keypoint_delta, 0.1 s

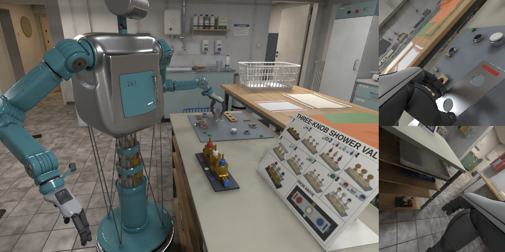R -337 539 526, 0 100 0, 80 0 -60, 96, tips 15 -12 123, 21 106 124, 4 106 125. L 196 463 1471, 0 100 0, -100 0 -1, 41, tips 15 -19 124, 23 -74 125, 6 -77 125. Base. Camera 1337, 0 36 93, 100 -1 0

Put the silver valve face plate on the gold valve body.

R500500500 L504484466513499505481500490t501485497i499506499m500508498 B500500500
